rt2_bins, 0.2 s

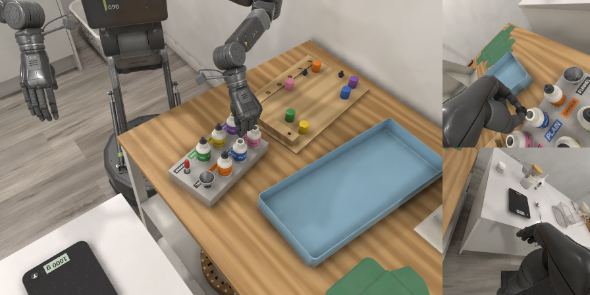R 518 -220 316, 0 0 -100, 100 0 0, 96, tips 15 -12 123, 21 106 124, 4 106 125, -13 107 122, -28 104 102. L 606 283 175, 2 0 -100, -96 -28 -2, 1, tips 15 -35 124, 16 -57 126, 7 -44 66, -10 -42 59, -22 -41 53. Base. Camera 1396 43 1081, -62 14 -77, 22 98 0

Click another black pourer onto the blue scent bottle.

0 128 128 128 128 128 128 0 128 128 128 128 128 128 128 128 128 128 128 128 128 128 128 129 127 124 128 128 128 255 128 128 128 128 128 128 128 128 128 128 128 128 128 128 128 128 128 128
